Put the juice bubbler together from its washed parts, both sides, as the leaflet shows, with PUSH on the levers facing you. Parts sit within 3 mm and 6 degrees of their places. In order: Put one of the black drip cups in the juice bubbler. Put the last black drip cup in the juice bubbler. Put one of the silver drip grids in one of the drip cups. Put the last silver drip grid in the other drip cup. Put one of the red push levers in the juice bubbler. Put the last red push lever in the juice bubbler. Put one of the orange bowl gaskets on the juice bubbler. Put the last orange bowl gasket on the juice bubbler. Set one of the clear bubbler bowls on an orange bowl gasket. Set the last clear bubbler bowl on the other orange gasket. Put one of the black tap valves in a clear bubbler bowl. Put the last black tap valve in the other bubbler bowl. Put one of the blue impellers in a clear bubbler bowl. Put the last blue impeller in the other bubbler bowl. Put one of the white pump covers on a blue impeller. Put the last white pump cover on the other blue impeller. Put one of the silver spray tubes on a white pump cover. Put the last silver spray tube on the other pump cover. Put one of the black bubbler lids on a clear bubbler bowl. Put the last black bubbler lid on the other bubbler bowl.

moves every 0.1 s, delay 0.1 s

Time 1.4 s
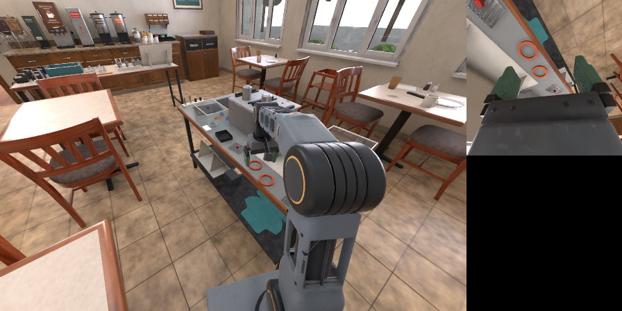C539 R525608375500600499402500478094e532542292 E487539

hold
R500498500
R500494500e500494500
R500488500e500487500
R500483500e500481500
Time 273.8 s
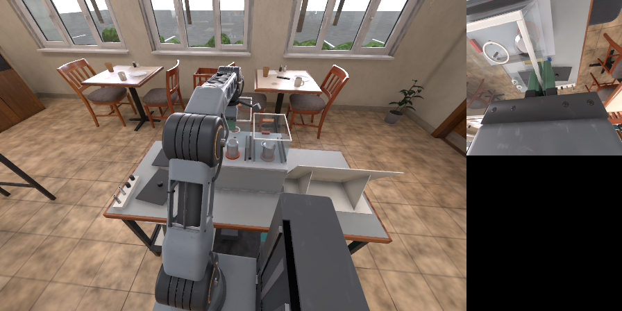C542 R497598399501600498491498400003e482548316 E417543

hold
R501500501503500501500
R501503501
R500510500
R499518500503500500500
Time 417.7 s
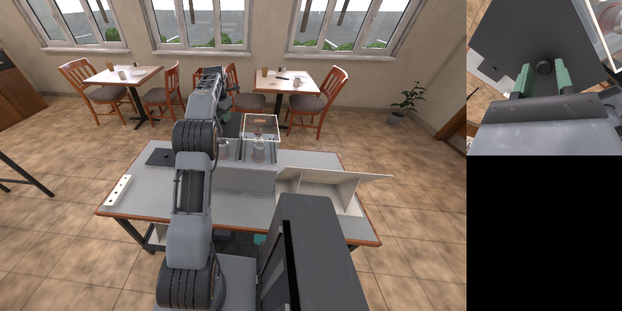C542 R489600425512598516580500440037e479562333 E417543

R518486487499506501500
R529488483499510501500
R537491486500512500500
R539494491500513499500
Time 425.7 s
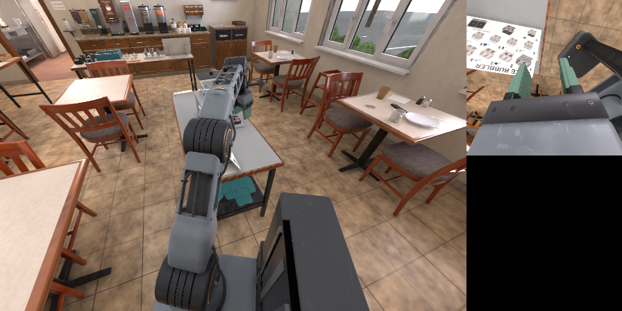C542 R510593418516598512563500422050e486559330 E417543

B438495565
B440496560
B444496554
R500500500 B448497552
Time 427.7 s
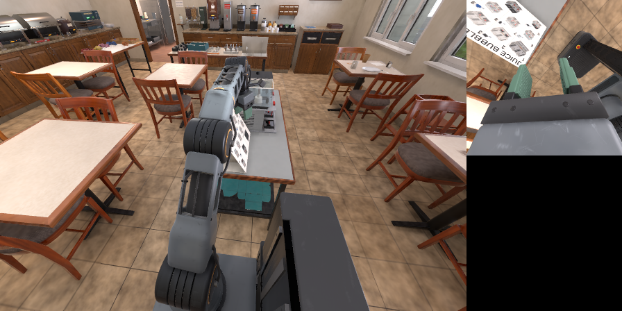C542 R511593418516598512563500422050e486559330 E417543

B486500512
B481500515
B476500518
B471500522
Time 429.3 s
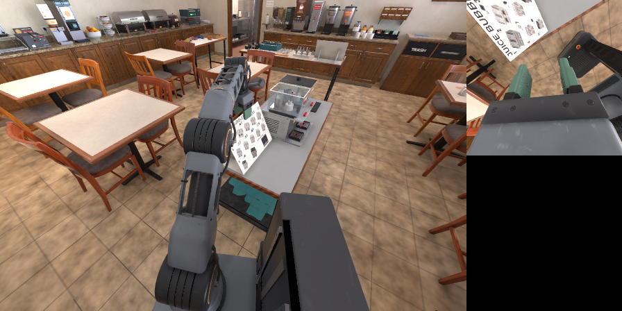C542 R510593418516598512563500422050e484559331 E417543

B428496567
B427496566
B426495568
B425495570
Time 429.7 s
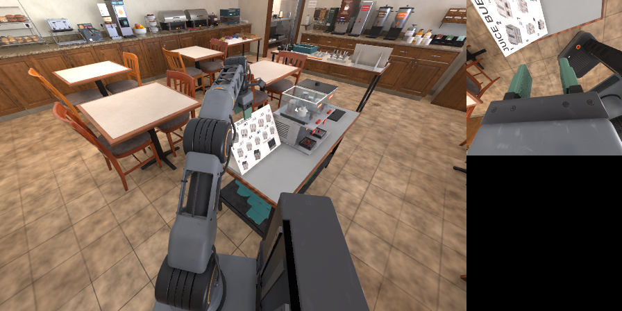C542 R510593418516598512563500422050e486559330 E417543

B426495568
B426495567
B426495567
B427495566
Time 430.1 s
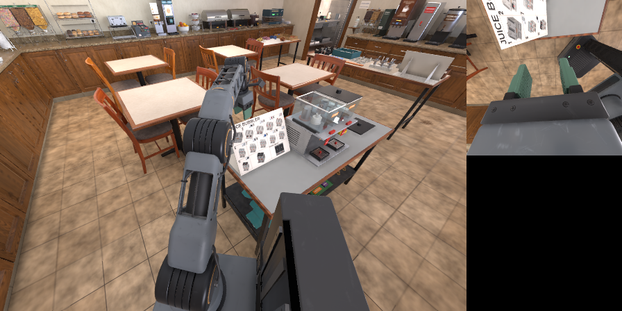C542 R510593418516598512563500422050e484559330 E417543

B428495566
B429495564
B431495562
B433496559
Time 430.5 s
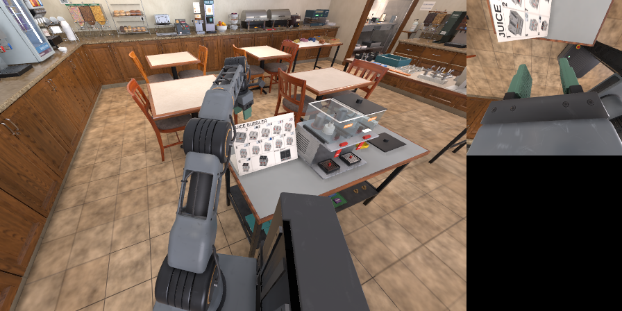C542 R510593418516598512563500422050e484559330 E417543

B436496556
B439496555
B442496552
B445497546
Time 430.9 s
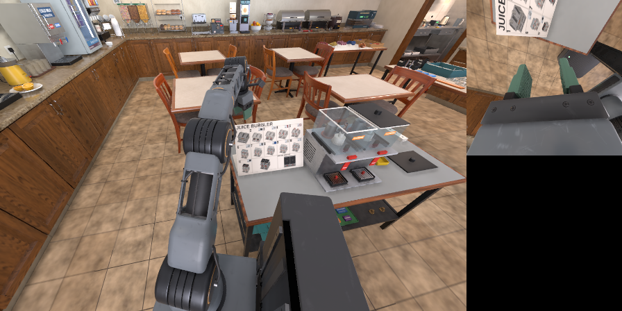C542 R510593418516598512563500422050e484559330 E417543

B448497543
B453498540
B457498536
R500500500 B461499531
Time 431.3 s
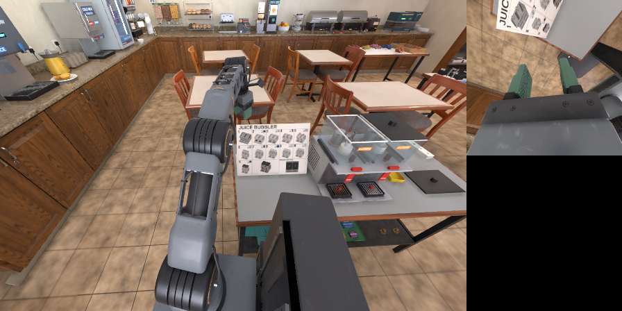C542 R510593418516598512563500422050e485559330 E417543

B466499528
B470499524
B474499520
B480500514
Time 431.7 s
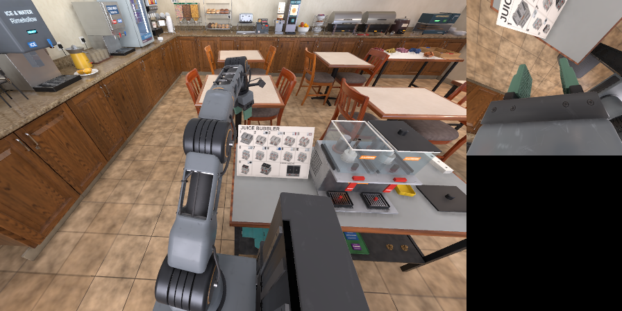C542 R511593418516598512563500422050e485559330 E417543

R501500500 B485500510
B489500508
B494500506
hold
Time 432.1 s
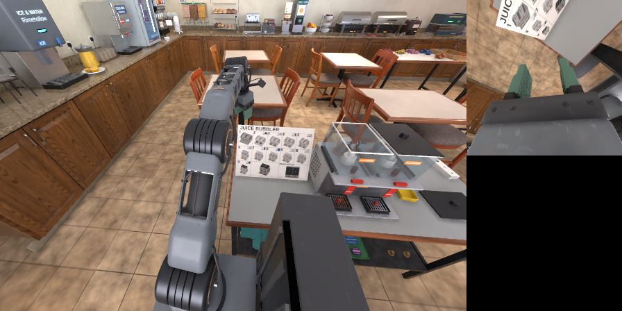C542 R511593418516598512563500422050e486559330 E417543

hold
hold
hold
B500500500
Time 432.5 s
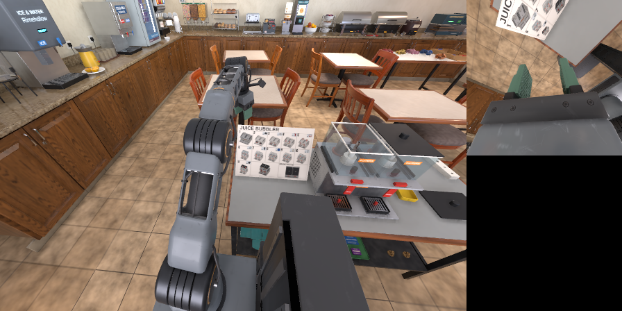C542 R511593418516598512563500422050e486559330 E417543

B497500499
B492500500
B487500500
B482500500
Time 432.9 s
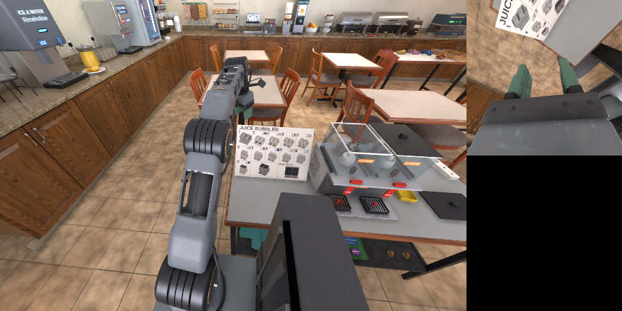C542 R511593418516598512563500422050e487559330 E417543

B476500499
B470500499
B465500499
B461500500
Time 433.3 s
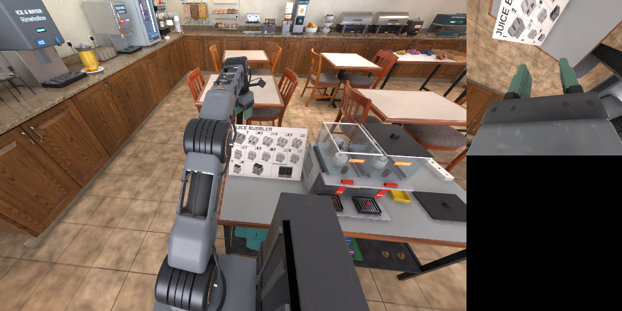C542 R511593418516598512563500422050e484559330 E417543

B457500500
B452500501
B447500502
B443500502
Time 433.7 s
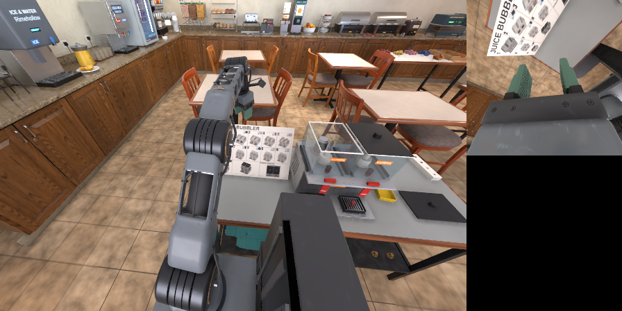C542 R511593418516598512563500422050e487559330 E417543

B440500503
B437500503
B434500504
B432500504
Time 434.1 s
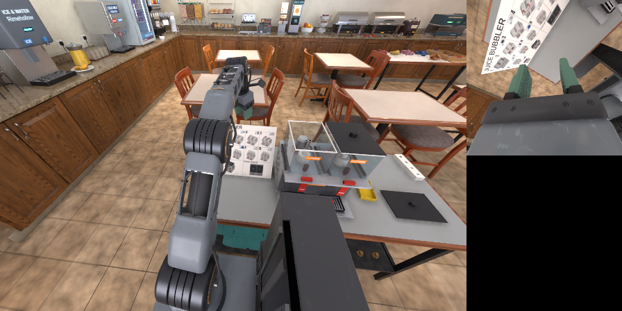C542 R511593418516598512563500422050e483559330 E417543

B429500505
B428500505
B426500505
B426500505
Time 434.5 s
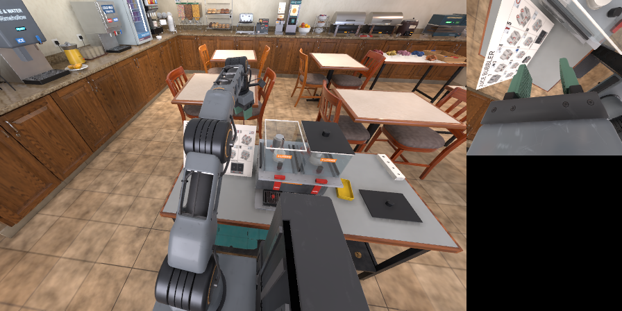C542 R511593418516598512563500422050e483559330 E417543

B425500506
B426500506
B427500505
B427500505
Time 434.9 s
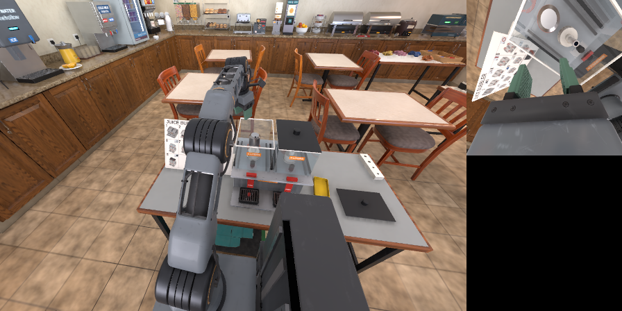C542 R511593418516598512563500422050e487559330 E417543

B427500506
B429500506
B432500505
B434500505
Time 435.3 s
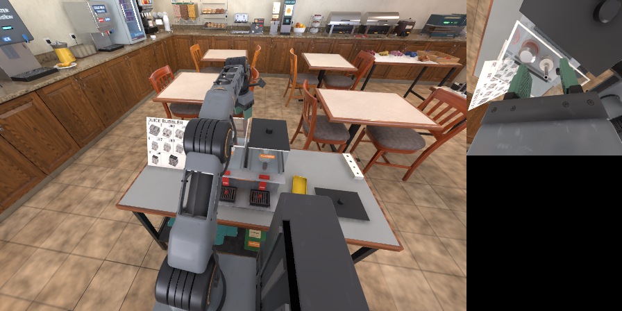C542 R511593418516598512563500422050e483559330 E417543

B437500505
B440500505
B443500504
B447500504
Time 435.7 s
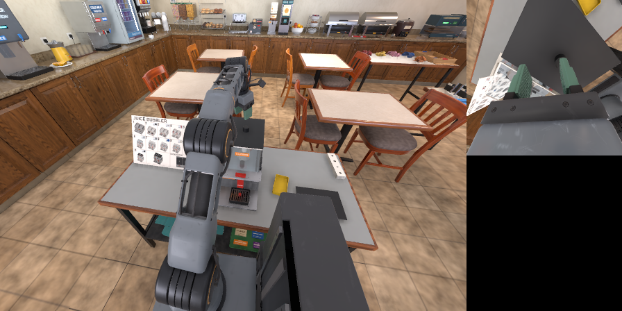C542 R511593418516598512563500422050e486559330 E417543

B451500504
B456500503
B460500503
B465500503
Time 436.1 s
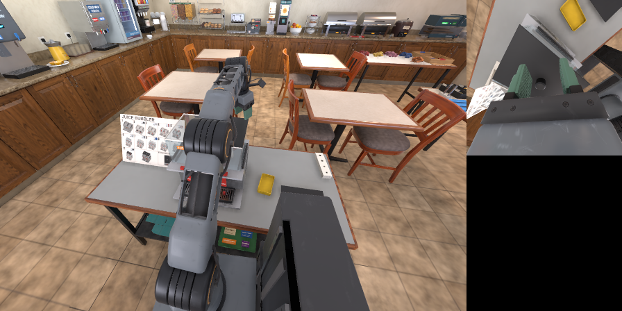C542 R511593418516598512563500422050e486559330 E417543

B470500502
B475500502
B480500501
B486500501
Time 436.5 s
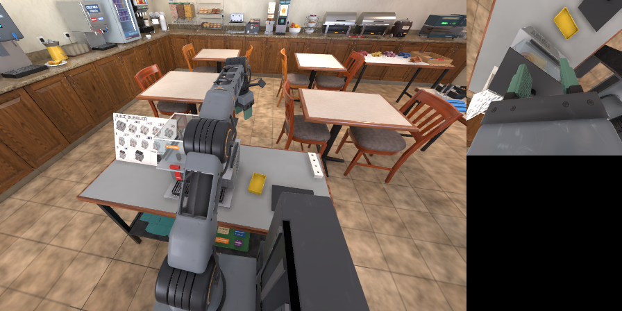C542 R511593418516598512563500422050e485559330 E417543

B492500500
hold
hold
hold
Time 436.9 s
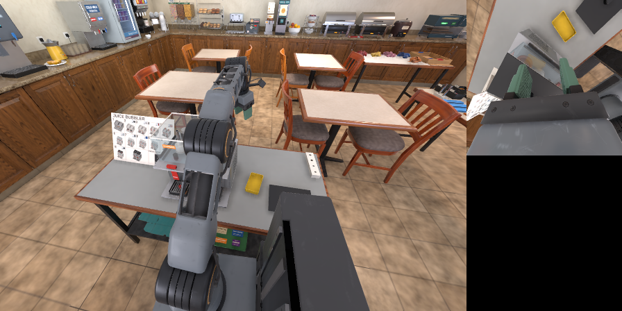C542 R511593418516598512563500422050e487559330 E417543

hold
R507505496500503500500
R515512492500506501500
R525527488499509501500
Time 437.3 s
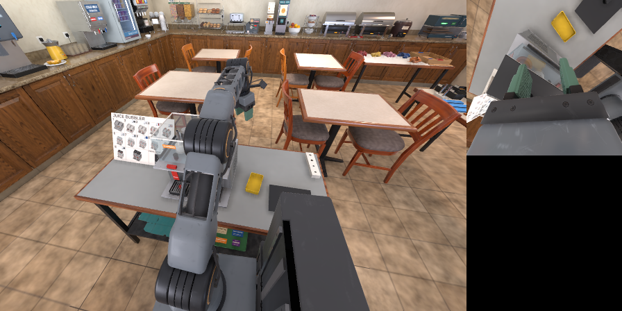C542 R515597416516598511558500418050e487558328 E417543

R531541485499512501500
R536547481499513501500
R539546478500514501500
R540546477500515501500
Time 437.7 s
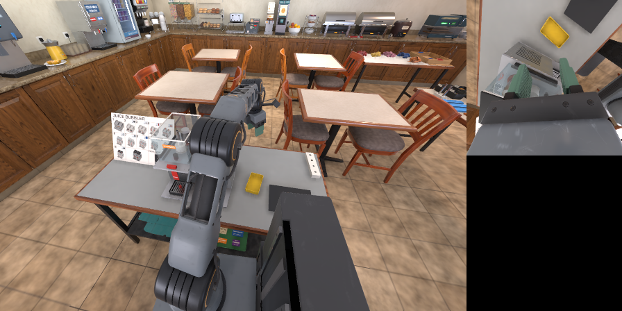C542 R531617407516598507540500408050e493557325 E417543

R539546477499515500500
R538546476499515500500
R538546475500515500500
R538546475500514499500
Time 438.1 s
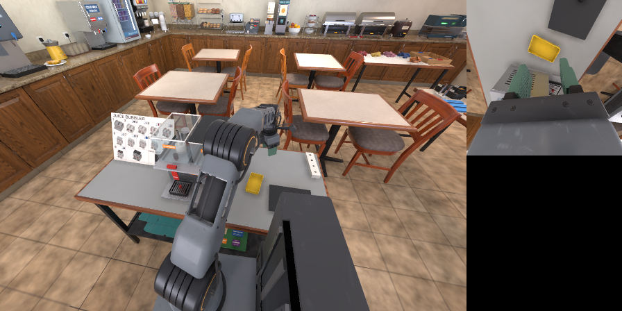C542 R546635398517599503521500402050e501559325 E417543

R536546475500514499500
R534547474500514499500
R533548473500513499496
R532549472500512499500
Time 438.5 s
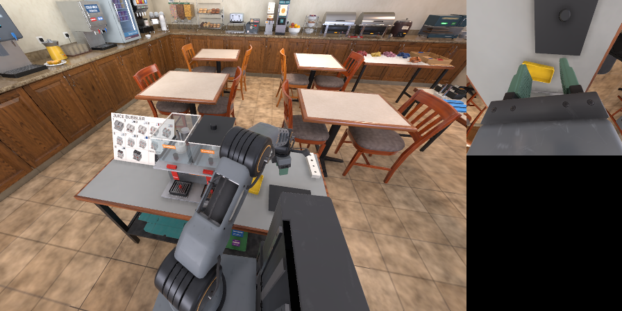C542 R563658385518598499498499400050e510566326 E417543

R531549472500512498500
R527547474500511498500
R522544479500509498500
R514536487500505498500
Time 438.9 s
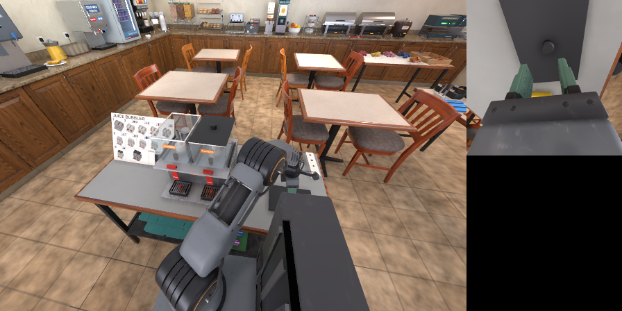C542 R574678375520598496483499402046e520575327 E417543

R506527494500502499500
R501514498
hold
hold
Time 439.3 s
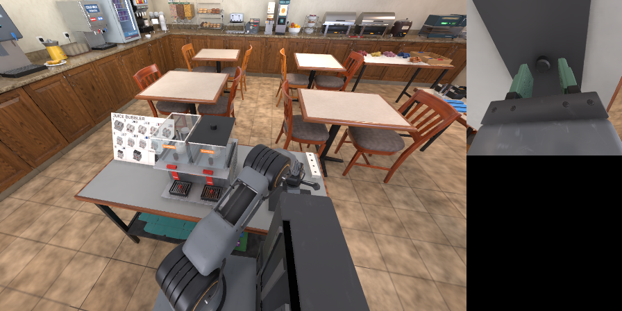C542 R575684374520598496482499402046e522579328 E417543

hold
hold
R500507503500501500500
R499514505
R499519504
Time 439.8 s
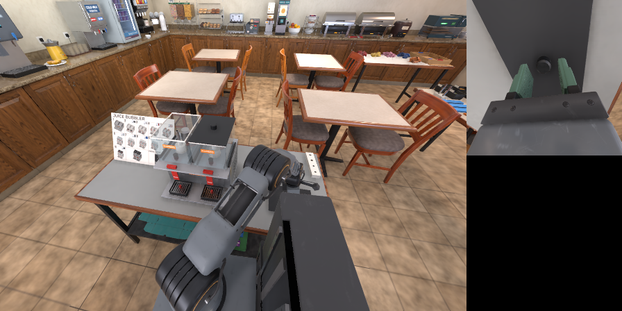C542 R574687375520598495481499402046e522582329 E417543

R500518501
R500511499
hold
R499500500
